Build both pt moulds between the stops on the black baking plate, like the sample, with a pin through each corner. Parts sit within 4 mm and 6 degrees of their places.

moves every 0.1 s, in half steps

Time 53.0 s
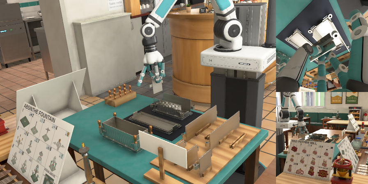C521 R515618595511599488571484432000t500492646i589471645m505506648r494506647l400467640e580486620

R499516521
Rt500512493m490485489r511489490
R500498500
hold
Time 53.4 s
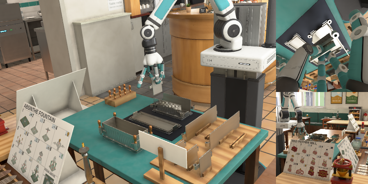C521 R515621598511599489571484432000t500492646i589471645m505505648r494506647l400467640e579487621

hold
hold
R502500501
R503502499
hold
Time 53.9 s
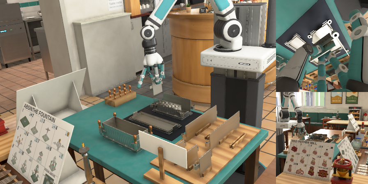C521 R515621598511599489571484432000t500492646i589471645m506505648r494506646l400467640e578487621

hold
hold
R503506502506504499500
R506514501511506497500
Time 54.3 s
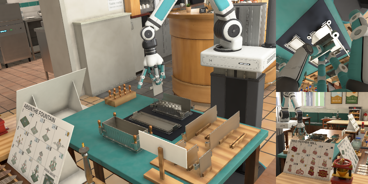C521 R516622598512599492570486430000t500492646i589471645m506505648r494506646l400467640e578487620

R504516500
R502520501
R501536503
R499552502
